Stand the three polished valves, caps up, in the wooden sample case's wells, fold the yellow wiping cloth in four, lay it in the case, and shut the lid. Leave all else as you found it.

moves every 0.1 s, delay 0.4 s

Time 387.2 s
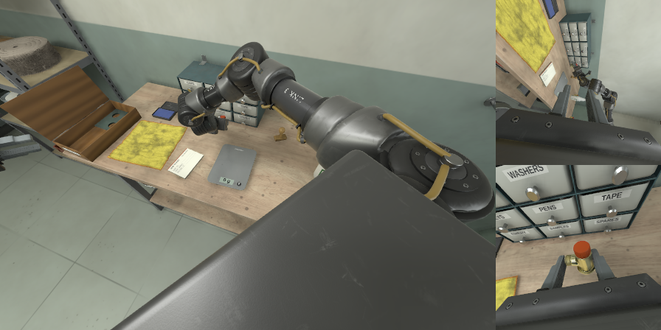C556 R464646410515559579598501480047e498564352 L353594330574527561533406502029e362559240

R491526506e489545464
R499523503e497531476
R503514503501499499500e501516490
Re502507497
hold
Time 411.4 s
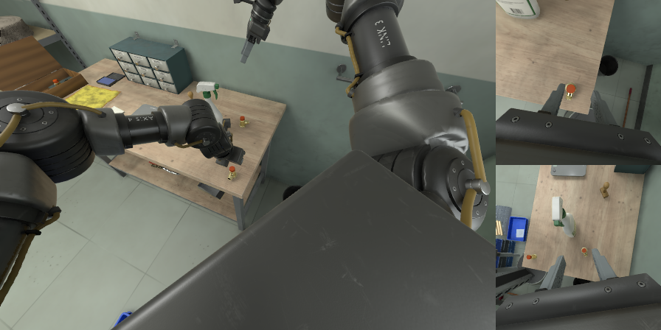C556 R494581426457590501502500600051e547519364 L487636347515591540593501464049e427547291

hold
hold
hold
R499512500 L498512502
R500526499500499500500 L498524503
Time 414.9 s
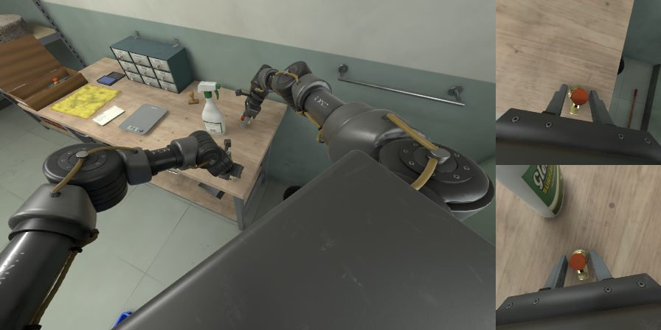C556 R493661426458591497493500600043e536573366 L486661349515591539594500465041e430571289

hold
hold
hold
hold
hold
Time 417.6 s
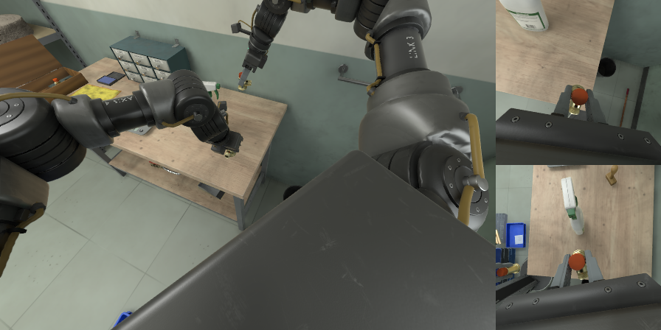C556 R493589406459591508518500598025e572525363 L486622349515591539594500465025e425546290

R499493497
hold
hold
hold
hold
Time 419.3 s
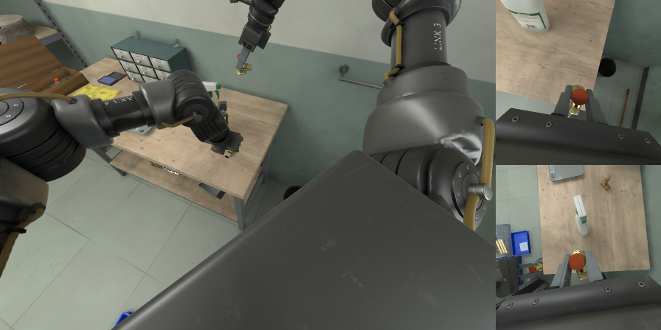C556 R493575399459591511527500596025e573519361 L485621349515591540594500465025e423546291

B544503578
R498499498 B547504581
B547504583
B547504582
B545504576
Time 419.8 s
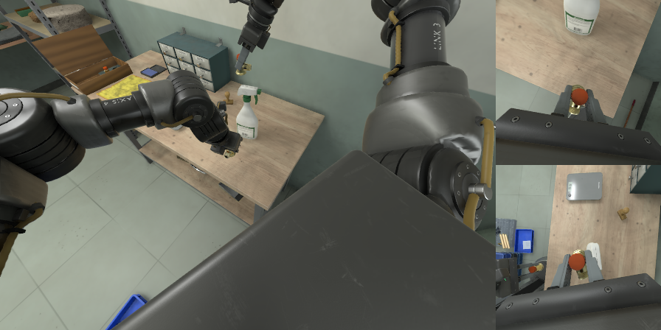C556 R493575399460591511527501596025e573519360 L485622348515591539594500465025e424546289

B541503569
B535503560
R503497497 B529502548
B522502536
R504497497 L503498497 B513501520
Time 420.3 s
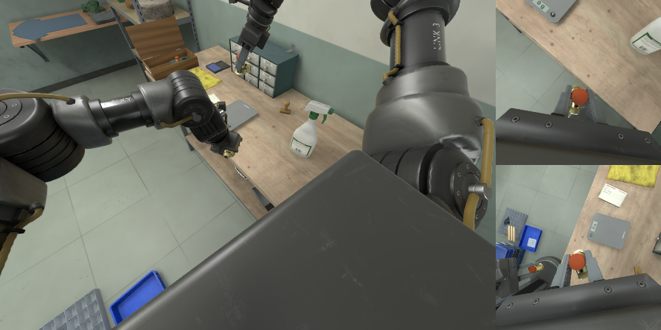C556 R493576399460591510527501596025e574519359 L485622348515591539594500465025e425546289

L504498498
R506498498 L505498498 B504501500
B508501499
B514501500
B519501499
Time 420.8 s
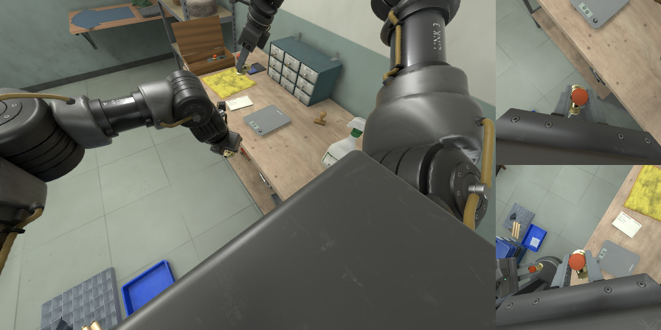C556 R493575399460591511527501596025e575519360 L486622348515591539593499464025e426546289

B524501499
B530501498
B535501497
R501499499 B539501496
B544501496
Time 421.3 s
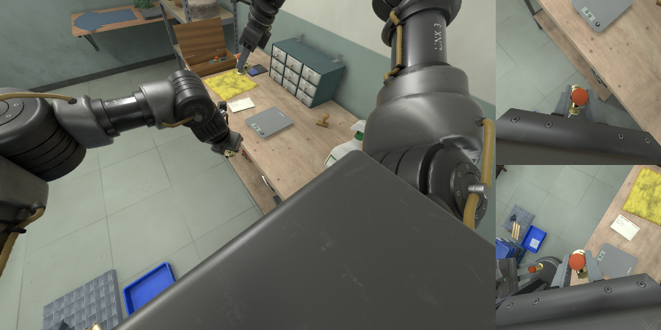C556 R494575399460591511527500596025e574519360 L486622348515591539594500465025e425546290

B548500496
B553500496
B557500496
B561500497
B562500497
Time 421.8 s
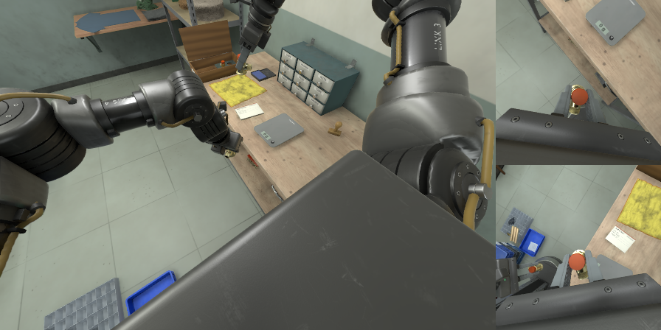C556 R493575399459591511527500596025e574519361 L486622348515591539594500465025e424546290

B566500497
B568499497
B572499497
B572499499
B574500500
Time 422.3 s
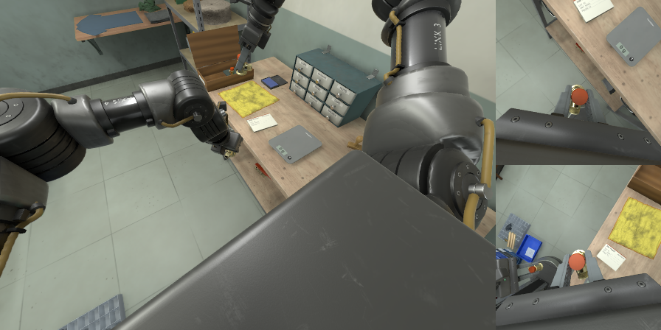C556 R493575399460591511527500596025e574519360 L486622348515591539594500465025e425546290

B576499500
B576499500
B577499501
B575500503
B575500502
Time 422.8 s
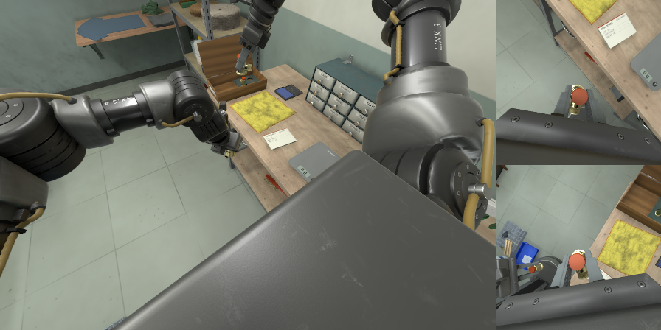C556 R493575399460591511527501596025e574519360 L486622348515591539594500465025e425546289

B575500501
B574500500
B573500501
B570500501
B568500501
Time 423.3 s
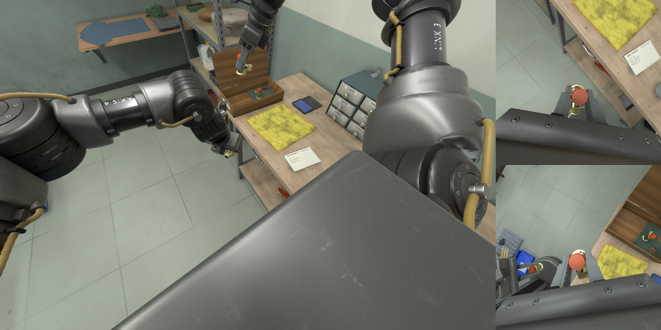C556 R493575399460591511527500596025e574519360 L486622348515591539594500465025e425546289

B564500500
B561500500
B558500500
B554500501
B550500501
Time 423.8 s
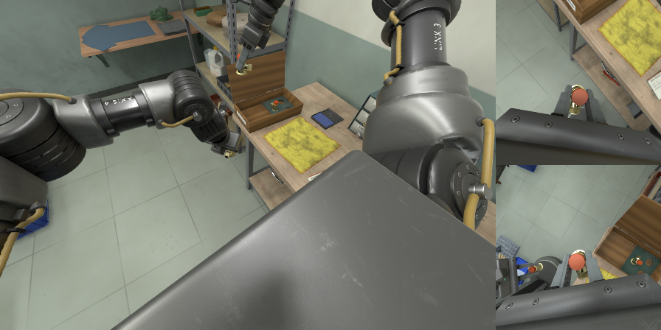C556 R494575399460591511527501596025e574519360 L486622348515591539594500465025e425546289

B546500501
B541500500
B537500500
B532500500
B527500500
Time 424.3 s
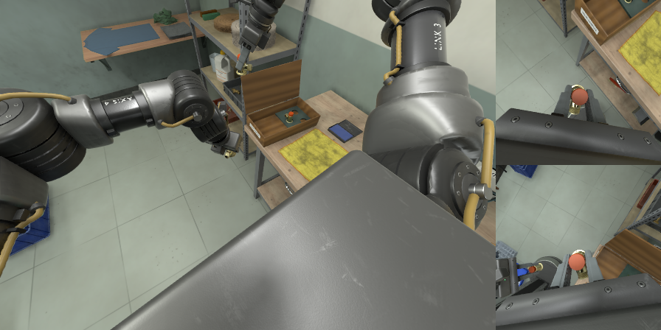C556 R494575399460591511527501596025e574519360 L486622348515591539594500465025e425546289

B522500500
B516500500
B511500500
hold
B505500496
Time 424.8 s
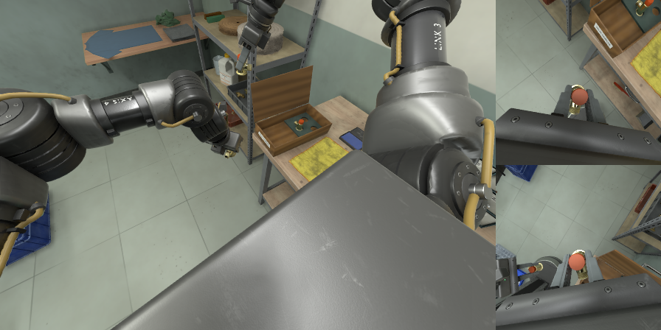C556 R494575399460591511527501596025e574519360 L486622348515591539594500465025e425546289

B510500486
B520499471
R500501503 L500501503 B529499457
R501503505 B537498445
R502502504 B544497436
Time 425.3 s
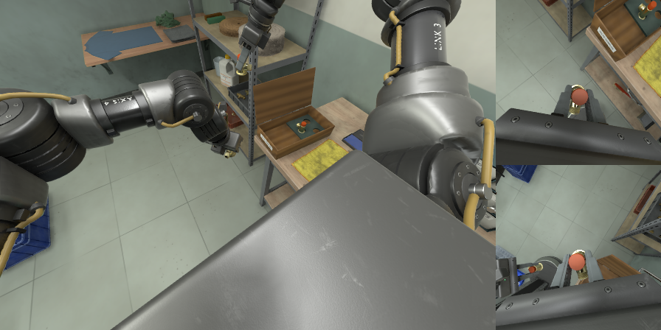C556 R493575399460591511527500596025e574519361 L486621349515591540593500465025e424546291

L501500501 B549496427
B553496423
R502499499 L502499499 B553496423
B553496424
R500500500500501500500 B551496426
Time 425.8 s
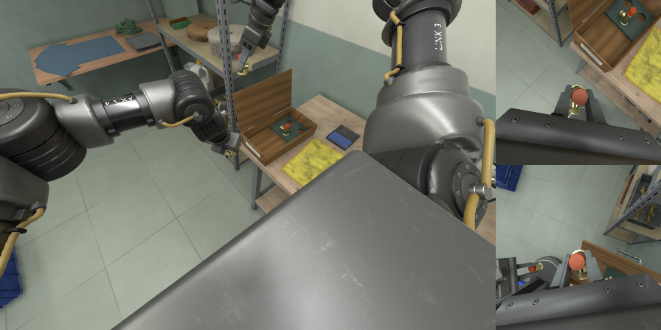C556 R494575399460591511527500596025e575519360 L486622348515591539594500465025e425546290

B547497432
B541497440
B533498451
L500498497 B525498464
R499497495 B516499478
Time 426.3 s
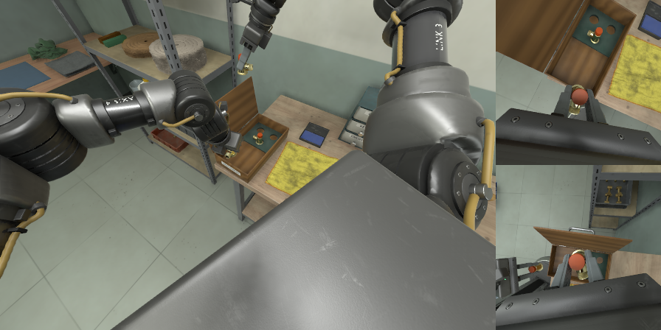C556 R494575399460591511528501596025e575519360 L486622348515591539594500465025e426546289

hold
R497498496 L497498497
R498497497501499500500 L498498497
R500498498
hold
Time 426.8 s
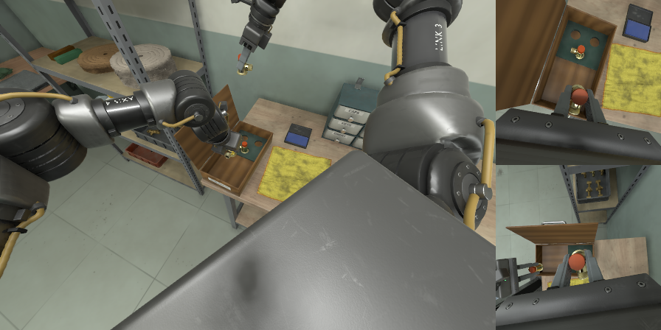C556 R494576399459591511528501596025e574519359 L486622348515591539594500465025e425546289

hold
hold
hold
hold
R500510498
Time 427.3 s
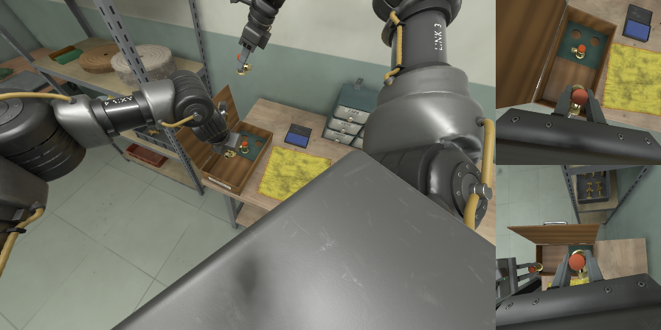C556 R494575399459591511527500596025e574519360 L486622348515591539594500465025e425546289

R500524500
R501544502
R501556504
R501567503
R500571502
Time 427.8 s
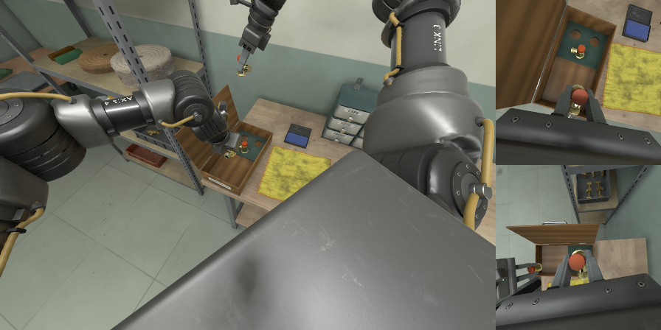C556 R494579399460591511527500596025e575521361 L486622349515591539594500465025e425546290

R500573501500501500500e499535507
R501573501e497533506
R501574501e496533505
R501572502501501501500
R501569503
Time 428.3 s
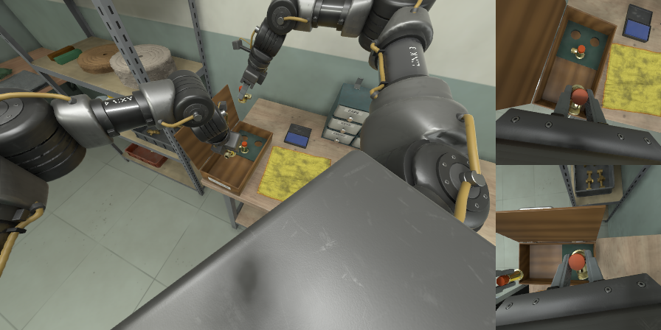C556 R494610400460591511527500596025e576537365 L486622348515591539594500465025e425546290

R500563502
R500550501
R500535501
R500517501
hold
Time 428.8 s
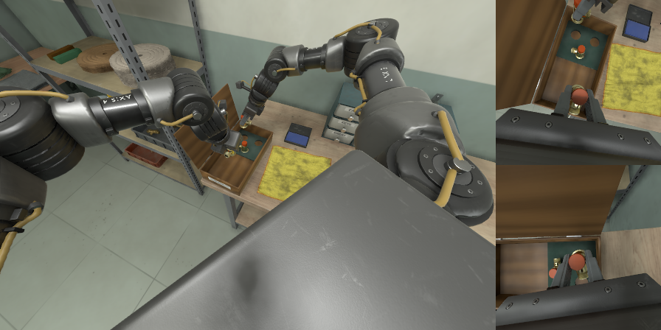C556 R494644401459591511528500596025e572553367 L486621348515591539594500465025e425545289

hold
R500499499
hold
hold
hold
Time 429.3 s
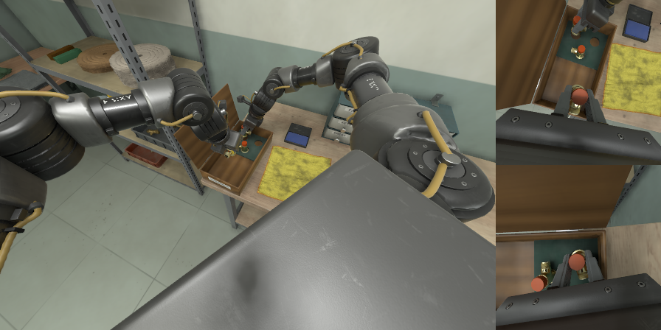C556 R494653402459591512528500596025e570559367 L486621348515591539594500465025e425545289

hold
R499499500
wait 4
R500501498
R500503497
R500505496
R499505496
R499505497
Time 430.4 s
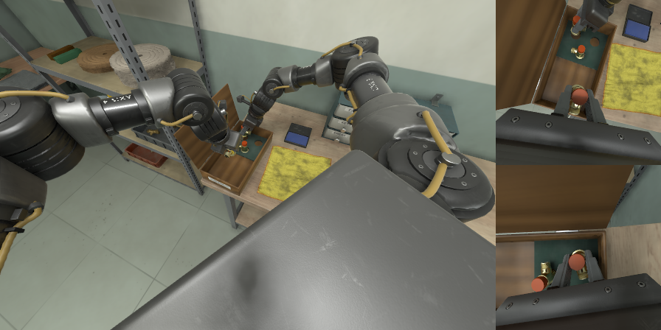C556 R494653402459591512528500596025e569559367 L486621348515591539594500465025e425545290

R499505499
R500506500
R500506500
R500506499
hold
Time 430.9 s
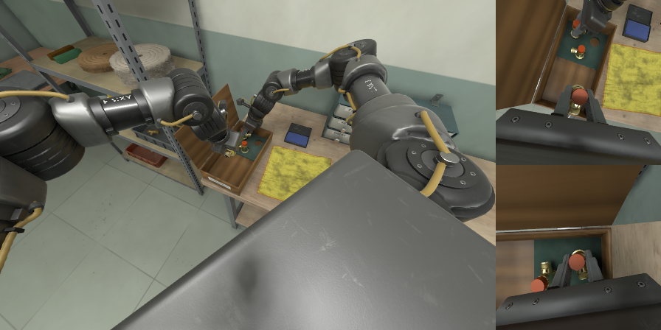C556 R494656400459591512528500596025e569561367 L486621348515591539594500465025e425545290

hold
R501500500
hold
hold
R500500500500500500513 L492494494500499500500
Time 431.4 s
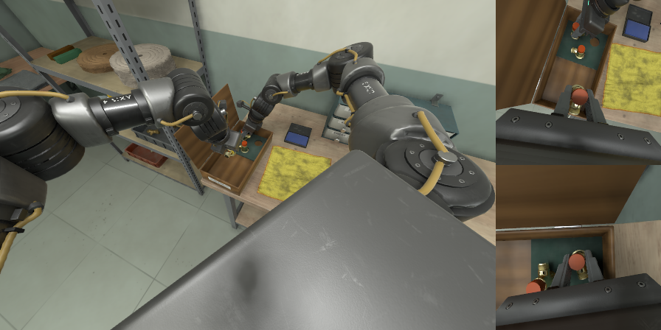C556 R494658400459591512528500596025e569562367 L486621348515591539594500465025e425545290

R500499500500501500500 L481487487500498500500
R500489500498506499500 L466477479500497500500
R499476499496512499500 L455470474500496500500
R499457499492520499500e505475500 L444465472499494500500
R501447495489527499487e505470501 L439464475499494500500
R503447485487532498500 L435464482499494500500e449470467
R506460471486534498500 L433467490500494500500e455466464
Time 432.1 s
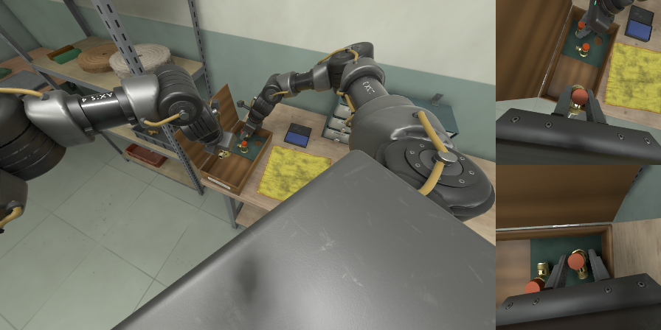C556 R494656400460591512533501595038e569560367 L477615343514591540594500467025e413540285

R509477454485535498500 L431467500500494500500e460469464
R511492441485536498500 L431470506500494500500e466477466
R511501433486536498500 L431472512500494500500e472487471
R509504433486536498500 L431473516500494500500
R506506436487536497500 L431475521500494500500
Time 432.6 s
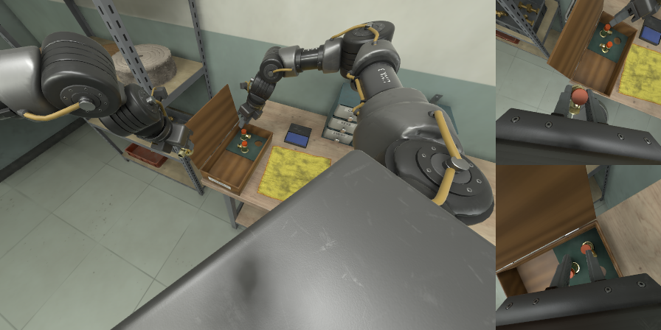C556 R496636394468594512572516567025e573549367 L448600334510591541597500477025e390527270

R501507440487536497500 L431476524500494500500
R496507447488537496500 L431477527501494501500
R490507454489537496500 L432478529501494501500
R484506462490538496500 L436479528501494501500
R479506468491538496500e450500505 L441481526500494501500
